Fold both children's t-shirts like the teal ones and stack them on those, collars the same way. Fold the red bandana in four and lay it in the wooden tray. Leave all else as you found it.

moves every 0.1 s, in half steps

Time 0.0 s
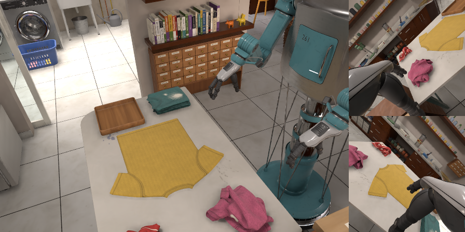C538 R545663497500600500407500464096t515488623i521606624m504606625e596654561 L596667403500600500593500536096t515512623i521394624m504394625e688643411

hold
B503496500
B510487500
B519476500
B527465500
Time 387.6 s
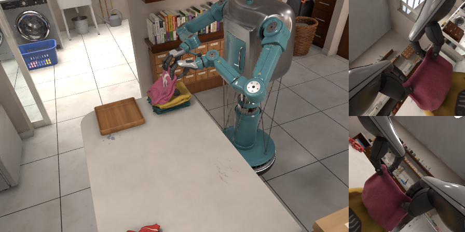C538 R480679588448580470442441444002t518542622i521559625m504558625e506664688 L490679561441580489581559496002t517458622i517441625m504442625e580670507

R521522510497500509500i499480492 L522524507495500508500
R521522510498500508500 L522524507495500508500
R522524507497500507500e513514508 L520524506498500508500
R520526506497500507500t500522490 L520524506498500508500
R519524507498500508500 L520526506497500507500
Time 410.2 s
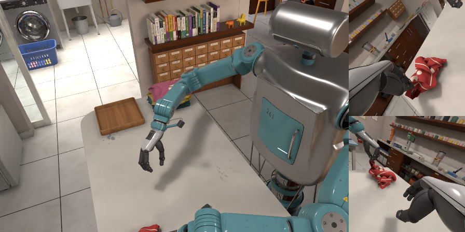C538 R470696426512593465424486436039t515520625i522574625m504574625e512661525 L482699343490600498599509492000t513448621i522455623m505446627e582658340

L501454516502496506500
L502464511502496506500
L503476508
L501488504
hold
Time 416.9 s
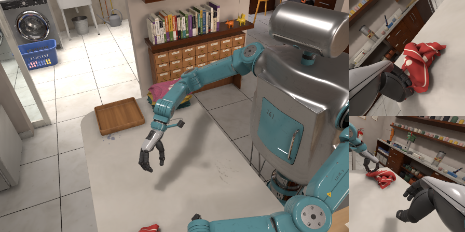C538 R470696426512593465424486436039t515520625i522574625m504574625e512661525 L481722344500600500600500508005t516462623i521443623m504440624e576663350

Lt500500501i500497501m500499500
L499510498t501491498i500501500m500502500
L497508499t502480493i500508498m500505499
L497508499t503474488i499513495m500508497
L497508499m500508497
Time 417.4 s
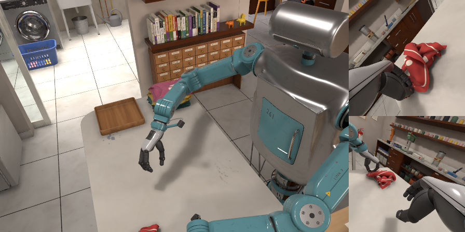C538 R471695426512593465424486436039t515520625i522574625m504574625e512661525 L481722344500600500600500508001t516461623i521445623m504443624e576663350

Lt503475488i499513495
Lt503475488
Lt503474488
L499508498i500514494m501506498
hold
L500506500
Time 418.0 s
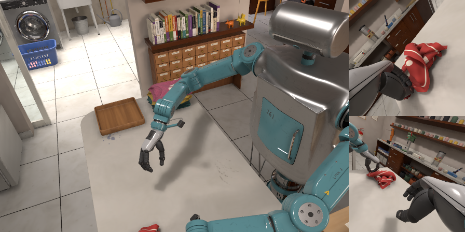C538 R471695426512593465424486436039t515520625i522574625m504574625e512661525 L480722344500600500600500508000t516460623i520445623m505446623e575663351

L502506499500500500500m500506497
Li499515494
hold
hold
hold
R499500498 L500496500
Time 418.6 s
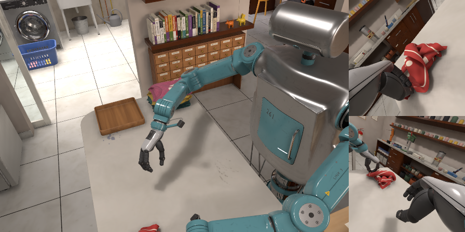C538 R470695426512593465424486436039t515520625i522574625m504574625e512661525 L480722344500600500600500508000t515461623i519445624m505446623e575663351

L500490500
L498480501498500501500t504473488
L497466502498500504500
L498458504498500504500t504473487m500506498
L498456504501500504500i501516493
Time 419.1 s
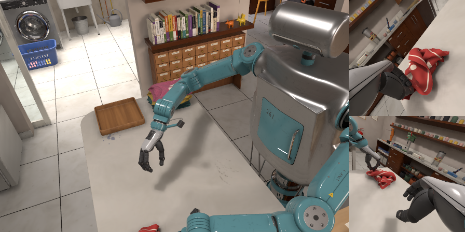C538 R470695426512593465424486436039t515520625i522574625m504574625e512661525 L480714344498600499600502508000t515460624i519444624m505446623e577662348

L497456507501500504500i501517493
L497456507499500506500
L498456508499498506500t504473487m500506497
L499456510502498506500
L499458510502500506500t504472487
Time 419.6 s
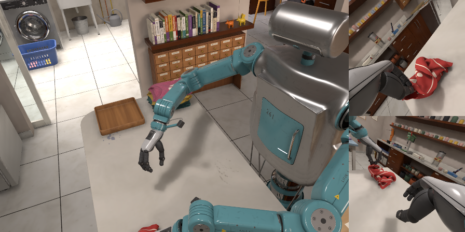C538 R470695426512593465424486436039t515520625i522574625m504574625e512661525 L479703346493600499599508509000t515460624i518444625m504447623e579660345

L498460508500500507500
L498462508500500507500
L499466510503498508500
L500476507
L501484504502500503500m500507497
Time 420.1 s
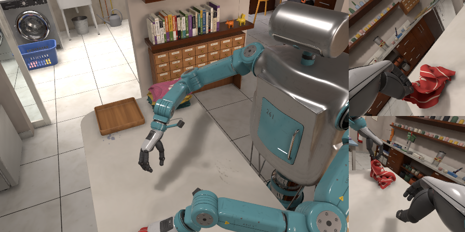C538 R470695426512593465424486436039t515520625i522574625m504574625e512661525 L479694349487599500599513510000t515459624i518444625m504447623e580660343

hold
hold
Li501518492
hold
hold
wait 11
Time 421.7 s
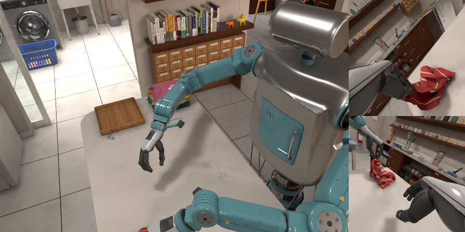C538 R470695426512593465424486436039t515520625i522574625m504574625e512661525 L479694349486599500599514510000t514459624i516444625m503447623e581660342

R499500503 L499492503498498501500
R498500504499500498500 L499484506499498503500
R497500507496500498500 L497476507501498504500
R497500507496500498500 L497470507501498504500
R497498507497500495500 L498462511499498506500
